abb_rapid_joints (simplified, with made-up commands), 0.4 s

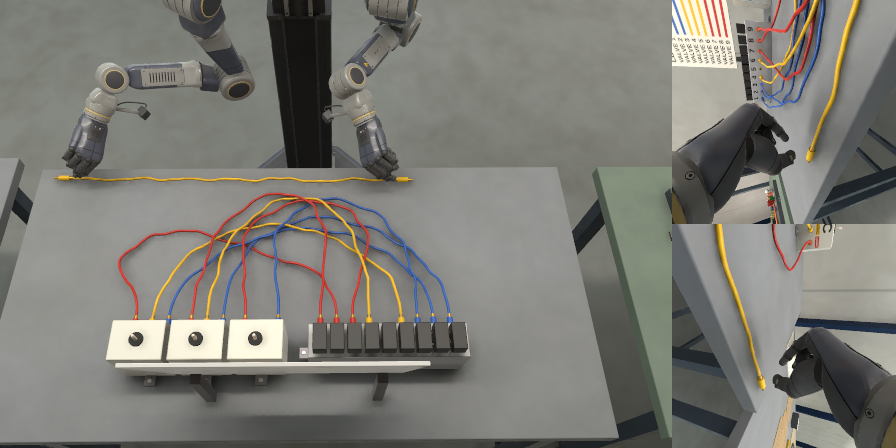R joints 33 -7 36 115 41 -62 -100, 301 -535 53, 20 -70 -68, 97 23 5, 7, tips 15 31 124, 16 63 125, 6 44 74, -10 40 66, -21 39 59. L joints -14 -33 -20 130 -63 -69 6, 316 227 55, 20 71 -68, -97 24 -4, 7, tips 16 -31 124, 15 -63 125, 6 -43 74, -10 -40 66, -21 -39 60. Torso joints 608. Base. Camera 1076 81 1202, -47 1 -88, 1 100 0
T_ROB_R: MoveAbsJ [33.3,-7.1,35.5,114.9,40.9,-61.8,-99.6], v10, fine, tool0;
T_ROB_R: g_MoveTo 7.1;
T_ROB_R: Set_thumb [14.9,31.0,124.4];
T_ROB_R: Set_index [15.6,62.6,125.1];
T_ROB_R: Set_middle [6.0,43.6,73.9];
T_ROB_R: Set_ring [-9.6,40.3,66.0];
T_ROB_R: Set_little [-21.4,39.1,59.5];
T_ROB_L: MoveAbsJ [-14.3,-32.6,-20.2,130.1,-62.6,-69.4,6.0], v10, fine, tool0;
T_ROB_L: g_MoveTo 6.9;
T_ROB_L: Set_thumb [15.5,-31.0,123.8];
T_ROB_L: Set_index [15.5,-62.6,125.4];
T_ROB_L: Set_middle [6.2,-43.3,73.8];
T_ROB_L: Set_ring [-9.8,-40.4,66.2];
T_ROB_L: Set_little [-20.9,-39.4,59.7];
Set_torso [608.2];
Set_base [0.0,0.0,0.0];

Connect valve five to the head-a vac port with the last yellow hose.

T_ROB_R: MoveAbsJ [33.6,-7.0,35.8,114.7,40.5,-61.8,-99.7], v20, fine, tool0;
T_ROB_R: Set_thumb [14.8,31.1,124.4];
T_ROB_R: Set_index [15.5,62.5,125.1];
T_ROB_R: Set_middle [6.0,43.3,73.9];
T_ROB_R: Set_ring [-9.7,40.6,65.5];
T_ROB_R: Set_little [-21.0,39.0,58.7];
T_ROB_L: MoveAbsJ [-14.2,-33.5,-20.4,130.0,-63.5,-69.6,7.5], v20, fine, tool0;
T_ROB_L: g_MoveTo 6.7;
T_ROB_L: Set_thumb [15.9,-31.1,123.8];
T_ROB_L: Set_index [15.0,-62.1,125.3];
T_ROB_L: Set_middle [6.2,-43.2,73.6];
T_ROB_L: Set_ring [-9.8,-40.4,65.9];
T_ROB_L: Set_little [-20.7,-39.4,59.9];
Set_base [-0.1,0.0,0.0];
